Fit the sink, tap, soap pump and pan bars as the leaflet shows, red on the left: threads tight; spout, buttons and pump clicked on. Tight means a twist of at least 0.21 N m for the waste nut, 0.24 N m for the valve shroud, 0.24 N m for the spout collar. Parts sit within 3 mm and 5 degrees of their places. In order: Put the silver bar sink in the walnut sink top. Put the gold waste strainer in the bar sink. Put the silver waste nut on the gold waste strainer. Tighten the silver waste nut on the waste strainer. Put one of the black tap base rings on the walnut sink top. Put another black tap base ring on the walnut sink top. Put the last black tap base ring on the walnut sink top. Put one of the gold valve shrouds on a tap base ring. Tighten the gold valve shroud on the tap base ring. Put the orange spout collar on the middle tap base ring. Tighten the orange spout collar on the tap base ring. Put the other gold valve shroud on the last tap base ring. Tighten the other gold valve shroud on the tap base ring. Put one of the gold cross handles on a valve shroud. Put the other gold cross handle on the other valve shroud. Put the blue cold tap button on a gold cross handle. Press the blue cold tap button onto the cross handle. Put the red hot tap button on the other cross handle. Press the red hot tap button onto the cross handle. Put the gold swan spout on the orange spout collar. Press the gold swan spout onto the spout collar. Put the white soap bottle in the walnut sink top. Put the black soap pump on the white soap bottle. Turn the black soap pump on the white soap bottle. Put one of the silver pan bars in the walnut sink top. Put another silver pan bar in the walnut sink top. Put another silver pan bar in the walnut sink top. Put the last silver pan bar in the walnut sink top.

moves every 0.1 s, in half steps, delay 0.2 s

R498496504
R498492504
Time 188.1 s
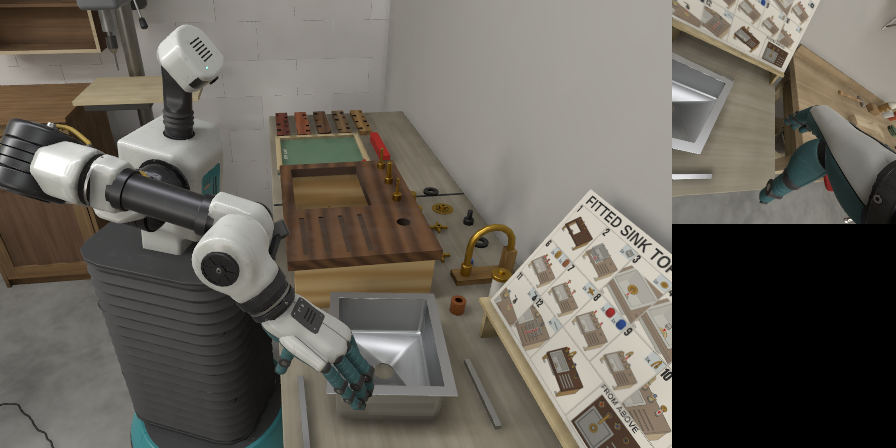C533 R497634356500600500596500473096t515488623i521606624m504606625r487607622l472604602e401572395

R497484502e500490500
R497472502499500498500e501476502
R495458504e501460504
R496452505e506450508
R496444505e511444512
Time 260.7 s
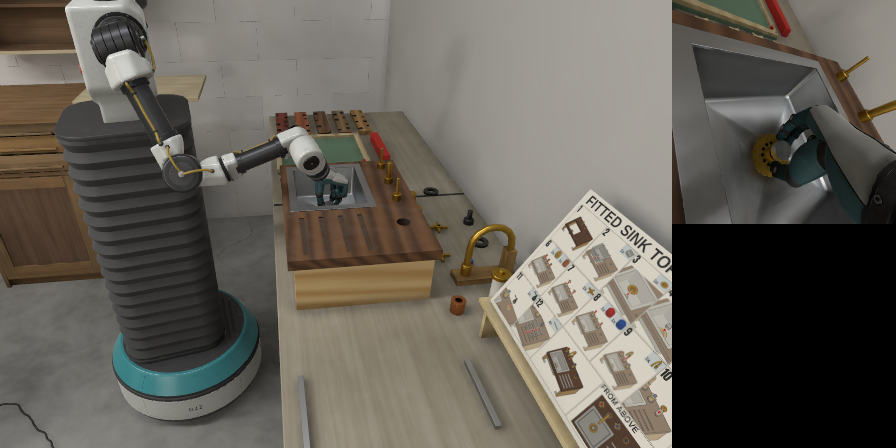C533 R496678549500600498556502583030t515524624i524570625m506570626r490541565l479540559e405638520

R500494500502386503500
R497494502501408502500
R495492504501448502500
hold
hold
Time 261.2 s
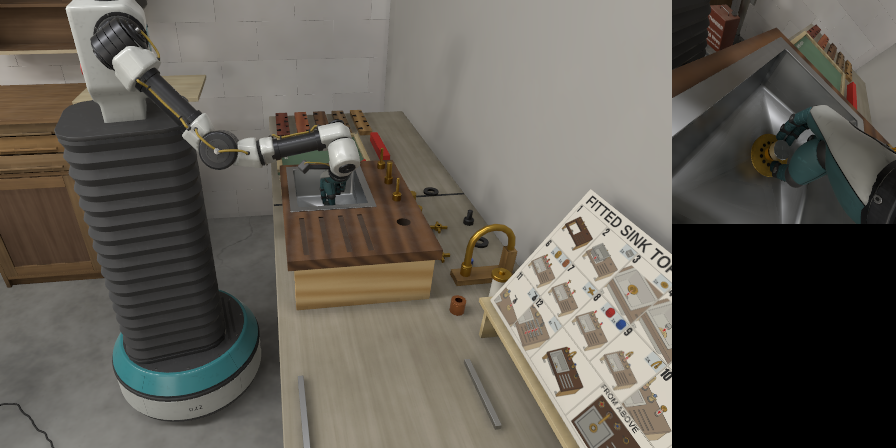C533 R497678550500600500472500596030t515524624i524570625m506570626r490541566l478539560e427625529

R497496500
hold
hold
hold
hold
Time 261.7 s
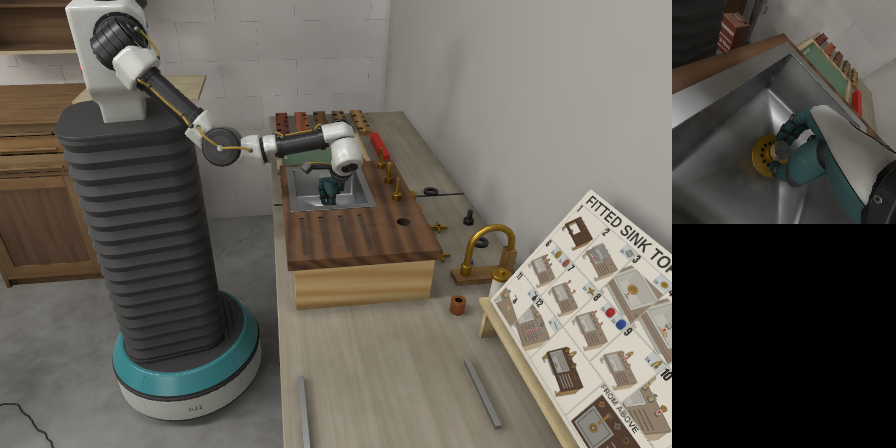C533 R496678549499600500469500595030t515524624i524570625m506570626r490541566l478539560e429624531

hold
R494496502
hold
hold
hold
R498498501500502500500t500504500i500495500m501494500
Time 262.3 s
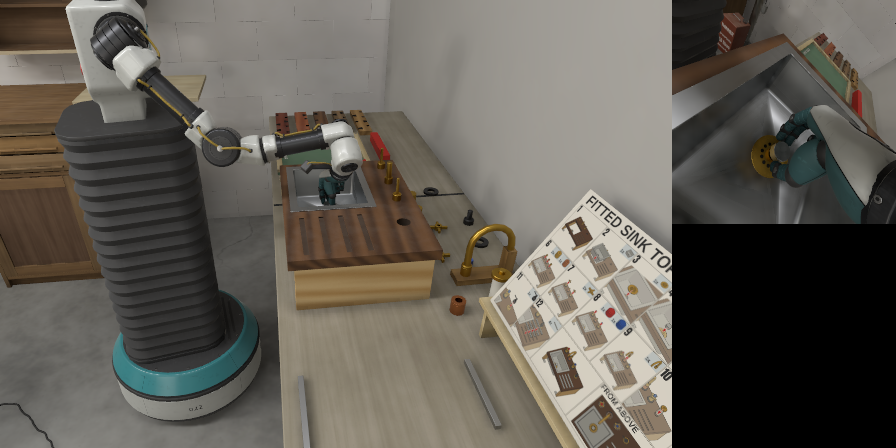C533 R496678550499600500469500595030t515524624i524570625m506570626r490541566l478539560e429624531

R498498501500506500500
R498496501500520500500t500501500i500495500m500494499
R498496501500540500500t500499500i500495500m500499499
R497498500499572498500t501507498i499497499m500496498
R497498500499600498500t502516496i499494498m500493498r500500497l501500497
R496496501499614498500t503522494i498492497m499490497
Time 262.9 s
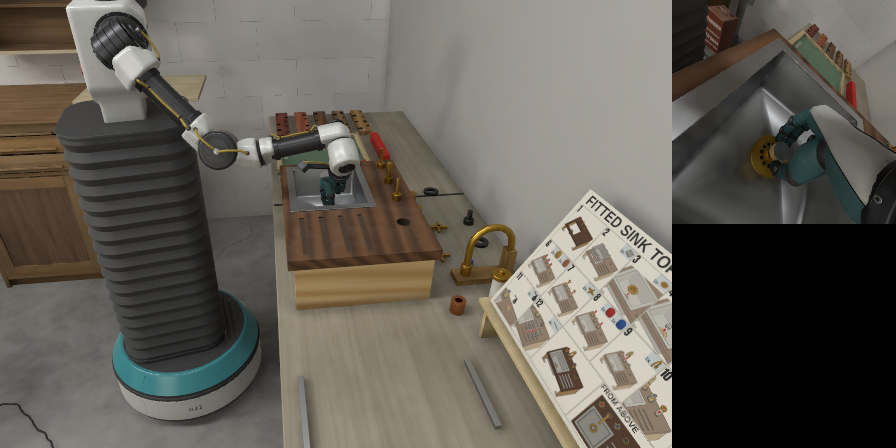C533 R496678550499600500483500598025t514524624i524565626m506565625r490541566l478539560e426626528

R497496502500616500500i498491497r500500497
R495496504499616498500i498490497m499490496r500500497l501501497
R496496505499616498500t504519495
R496496505499616498500r500500497l501501498
R498496504499614498500r500501497l500500498
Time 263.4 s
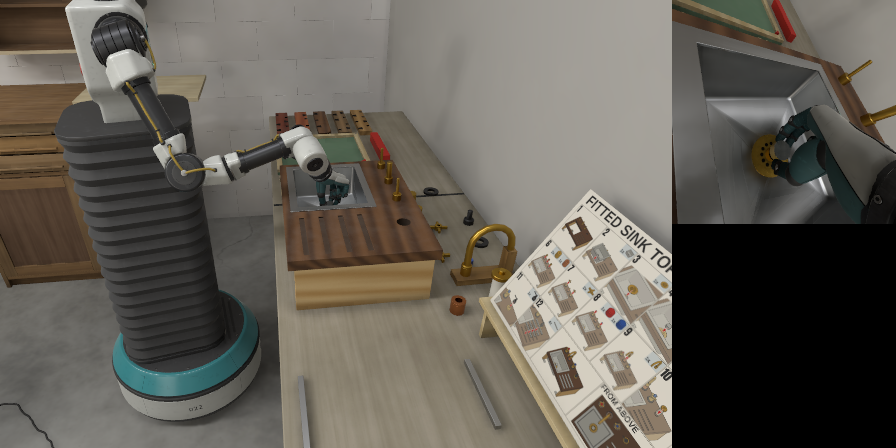C533 R496678549498600500559501581022t514528624i523565625m506564625r490540562l479539557e405638520

R498496504499616498500
R498496504497620500500r500501497l500500498
R498496504497622500500
R498496504497620500500
R498496504497620500500r500501499l500501499
